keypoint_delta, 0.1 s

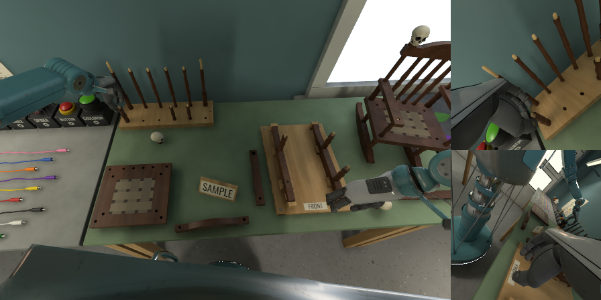R 302 524 171, -1 100 1, -100 -1 10, 35, tips 15 22 125, 24 72 126, 7 71 126. L -377 524 536, 0 100 0, 6 0 -100, 25, tips 15 -27 124, 24 -67 125, 6 -67 126. Base. Camera 1399, 0 84 55, 100 0 0

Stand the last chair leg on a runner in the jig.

R500500500t500500500i500501500m500501500 L500521500500499495499499504t500501500i500500500m500500500 B500500500
